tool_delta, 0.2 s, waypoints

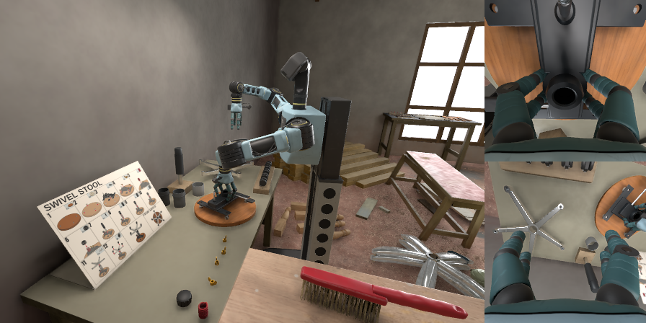R -30 281 1440, 0 100 0, -8 0 -100, 112, tips 19 -66 131, 19 66 131, -19 66 131, -19 -66 131. L -77 588 1111, 1 100 -1, -82 1 57, 46, tips 19 30 130, 19 -32 131, -19 -32 131, -19 30 131. Base. Camera 670, 1 34 94, 100 -2 0

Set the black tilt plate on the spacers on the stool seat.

R501501500 L500500504499499499485t499467487i501548475m501548475r501452474 B500499500
